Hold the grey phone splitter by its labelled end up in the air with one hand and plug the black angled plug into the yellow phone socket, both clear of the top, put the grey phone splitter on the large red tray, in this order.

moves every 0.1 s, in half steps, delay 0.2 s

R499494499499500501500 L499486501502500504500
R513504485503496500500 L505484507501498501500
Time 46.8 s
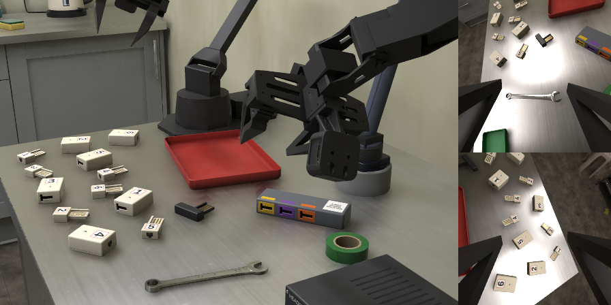C521 R447553545475579444407464490066 L514568432455574550589538525066

R537524468508488497500 L514482518503494500500
R564538444512480495500 L526484531504488496500
R585546426515472495500 L533484541505486494500
R599546411514468494500 L538480547507484493500
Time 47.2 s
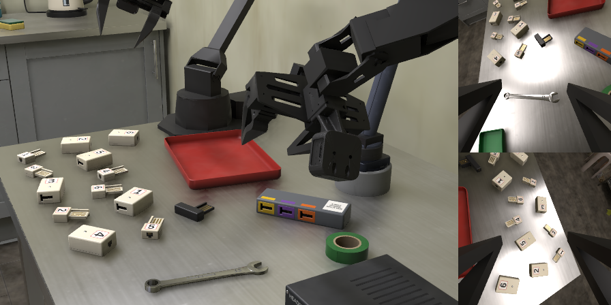C521 R450555542477580445407465488066 L515569433456575550590535527066

R605542406514466494500 L541482550507482490500
R608538403512466492500 L541482553507482490500
R609532402511466494500 L541482553507482490500
R611530400508466494500 L541482553507482490500
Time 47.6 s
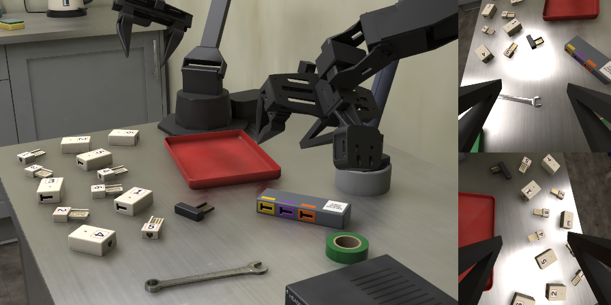C521 R464563530489586449409471471066 L521570440458577548589526537066

R611532400508466491500 L541482553507480490500
R611532400507466490500 L541482553507480490500
R611534403505466488500 L541482553507480490500
R611536403505466488500 L537480552508482491500
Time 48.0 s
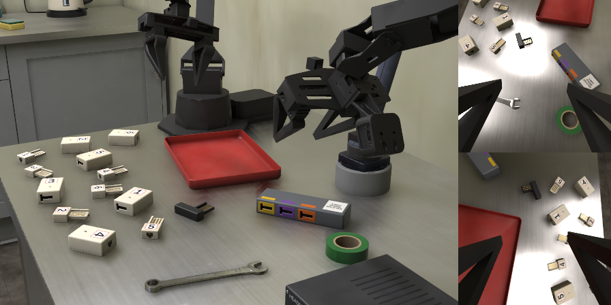C521 R481569516502589455415478453066 L527571448461580545586515548066

R612538405504464487500 L534478549508484494500
R611540403504464487500 L528478544507486495500
R611542406502462486500 L523480540507488495500
R608548409502462483500 L517484534504490496500
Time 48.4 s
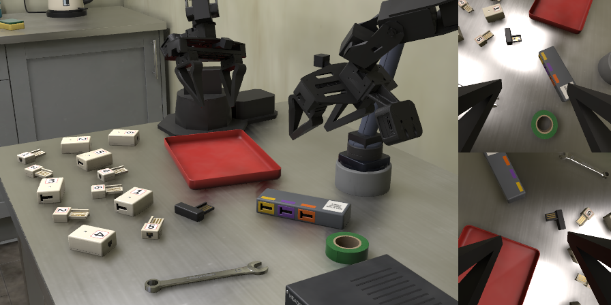C521 R498576503515591460424485437066 L532571456463582543581506558066

R607554411499460480500 L513488528504492496500
R598560418497460479500 L508492521503494497500
R585562429497462479500
R565556445497466479500
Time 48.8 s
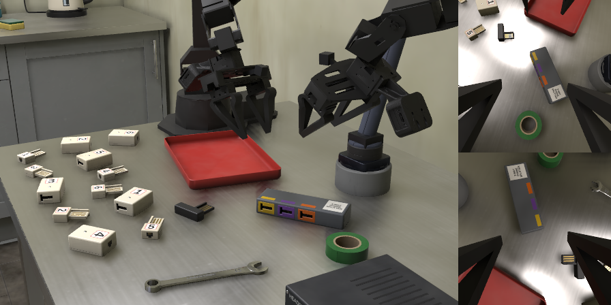C521 R514585490531590468438493421066 L535572460465583542578501563066

R546550461496472480500
R528534474496480483500
hold
R505498486
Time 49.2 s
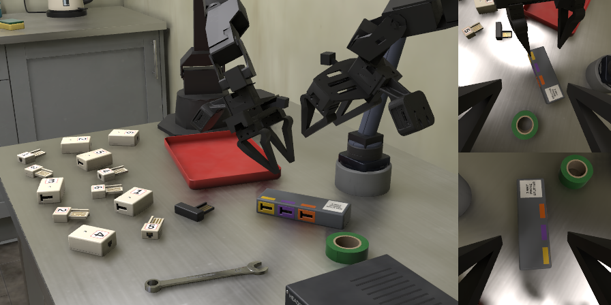C521 R524596483545586475455498411066 L536572461465584542577501563066

hold
hold
R505504488500502497500
R512532487503504494500
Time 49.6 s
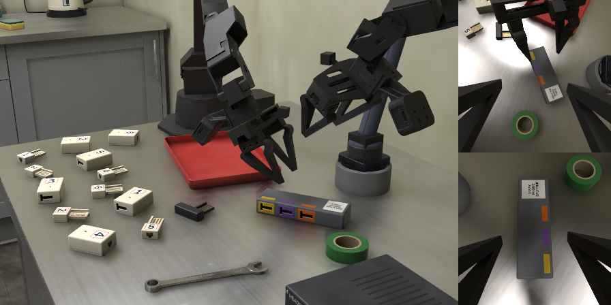C521 R525598482548584477457500410066 L536572461465584542577501563066

R518556486504506493500
R522566487
R522562487501504496500
R519552488500502497500
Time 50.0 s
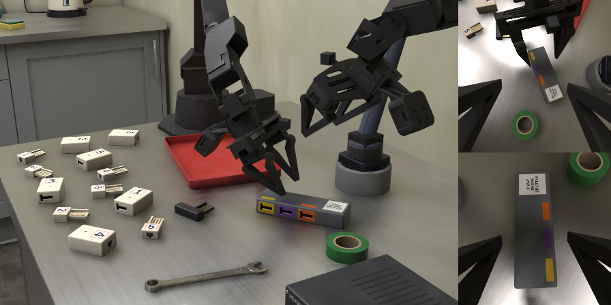C521 R526604481550584478455503411066 L536572461465584542577501563066

R516534488
R511516488
hold
hold
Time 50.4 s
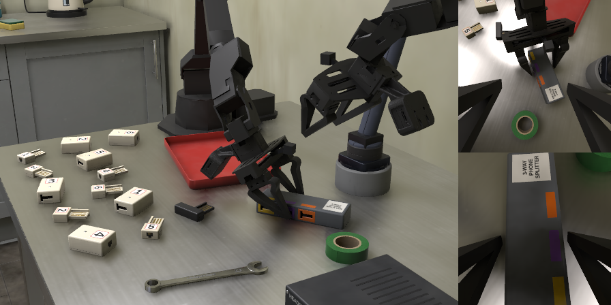C521 R528614480550584479454505411066 L536572461465584542577501563066

R505492488496500499467
hold
hold
hold
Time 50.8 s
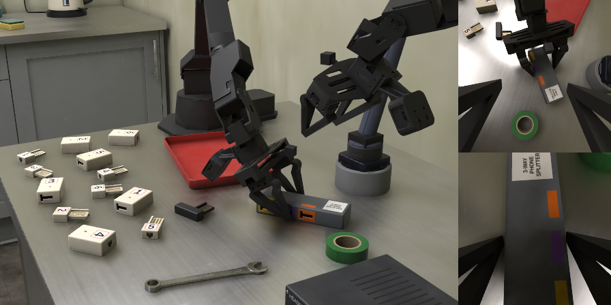C521 R529614480551584479455505411058 L536572461465584542577501563066

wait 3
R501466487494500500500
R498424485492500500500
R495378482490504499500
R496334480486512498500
